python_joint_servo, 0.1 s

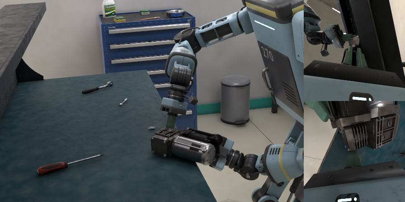R joints 85 32 -93 107 -129 61 -54, 472 -53 38, 30 29 -91, 62 66 42, 0. L joints 8 5 -40 79 17 47 29, 381 -2 8, 84 -40 37, 54 46 -71, 14. Torso joints 467. Base. Camera 712 1391 697, -12 -93 -34, -99 14 -5
right.servo_j([1.489, 0.555, -1.629, 1.859, -2.253, 1.059, -0.947])
right.gripper.move(0.000)
left.servo_j([0.141, 0.093, -0.701, 1.386, 0.303, 0.812, 0.509])
left.gripper.move(0.014)
torso.move(0.467)
base.move(0.000, 0.000, 0.000)

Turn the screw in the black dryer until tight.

right.servo_j([1.489, 0.554, -1.629, 1.860, -2.255, 1.060, -0.945])
left.servo_j([0.158, 0.107, -0.737, 1.378, 0.359, 0.834, 0.651])
